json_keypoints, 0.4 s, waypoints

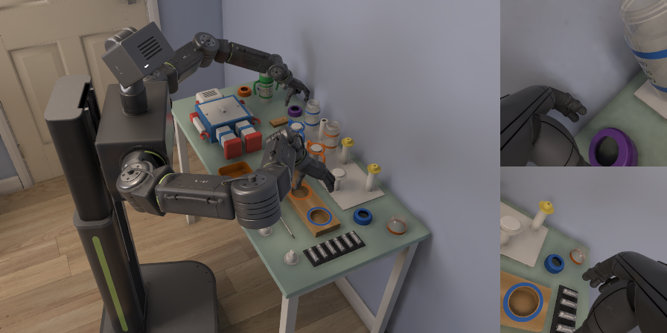R 519 -86 202, 0 0 -100, 100 0 0, 80, tips 13 -7 104, 18 86 105, 3 86 106, -11 86 102, -23 85 87. L 594 545 55, 0 0 -100, -97 -26 0, 74, tips 12 4 105, 20 -83 105, 5 -82 105, -8 -34 55, -18 -32 50. Base. Camera 241 -1026 1147, 8 74 -67, 99 -10 0
{"right": {"points": [519.2, -86.1, 322.1, 469.3, -85.5, 202.0, 569.5, -85.9, 202.2], "thumb": [12.7, -7.0, 104.4], "index": [18.0, 85.9, 105.4], "middle": [3.3, 85.8, 105.7], "ring": [-10.6, 85.8, 102.5], "little": [-23.3, 85.4, 87.2]}, "left": {"points": [593.8, 544.7, 175.3, 548.3, 532.8, 55.3, 639.3, 556.9, 55.3], "thumb": [12.1, 4.3, 104.7], "index": [19.9, -82.7, 105.4], "middle": [5.2, -82.3, 105.4], "ring": [-8.0, -34.0, 55.1], "little": [-17.7, -32.5, 50.2]}, "base": [0.0, 0.0, 0.000]}

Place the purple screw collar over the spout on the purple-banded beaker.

{"right": {"points": [519.6, -86.0, 321.9, 469.8, -85.5, 201.9, 569.7, -85.7, 202.0], "thumb": [12.8, -6.9, 104.5], "middle": [3.3, 86.0, 105.6], "ring": [-10.6, 85.9, 102.4], "little": [-23.2, 85.6, 87.1]}, "left": {"points": [592.9, 543.6, 150.1, 547.7, 531.8, 30.1, 638.5, 555.9, 30.2], "thumb": [12.2, 3.2, 104.7], "index": [19.9, -81.3, 105.3], "middle": [5.2, -80.9, 105.4], "little": [-17.5, -32.5, 50.3]}, "base": [0.0, -0.2, -0.001]}
